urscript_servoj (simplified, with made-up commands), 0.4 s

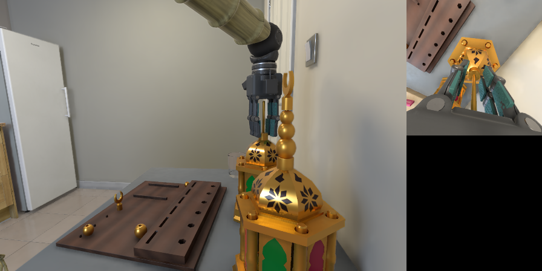R joints 119 17 44 62 -48 -76 -55, 955 -160 252, 0 -1 -100, 99 -14 0, 33. Torso joints 582. Base. Camera 637 -674 334, 27 95 -16, 96 -28 -3
servoj([2.0774, 0.3013, 0.7723, 1.0782, -0.8314, -1.3268, -0.9539])
rq_move(180)
set_torso([0.582])
set_base([0.000, 0.000, 0.0000])

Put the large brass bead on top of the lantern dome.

servoj([2.1068, 0.3002, 0.8002, 1.0474, -0.8295, -1.3903, -1.0037])
set_base([0.000, 0.000, 0.0002])
